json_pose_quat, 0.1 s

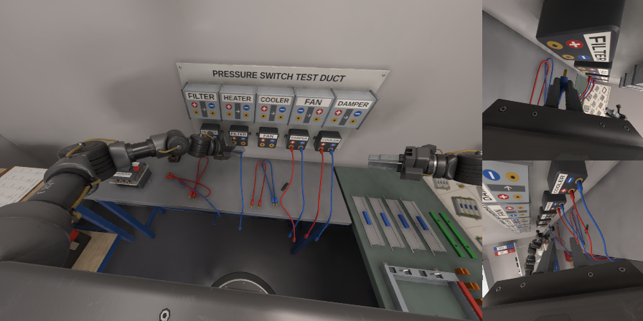R 533 -406 1116, 42 80 -43, -1 -47 -88, 28. L 644 60 1007, 45 -73 -51, -1 -58 82, 12. Base. Head 6 49. Camera 128 8 1532, 66 7 -75, 10 -100 0
{"right": {"position": [0.533, -0.406, 1.116], "rotation": [0.501, -0.838, 0.114, -0.184], "gripper": 0.028}, "left": {"position": [0.644, 0.060, 1.007], "rotation": [0.448, 0.863, 0.104, 0.206], "gripper": 0.012}, "base": [0.000, 0.000, 0.000], "head": [0.099, 0.850]}

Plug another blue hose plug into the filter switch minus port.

{"left": {"position": [0.644, 0.060, 1.008], "gripper": 0.000}}
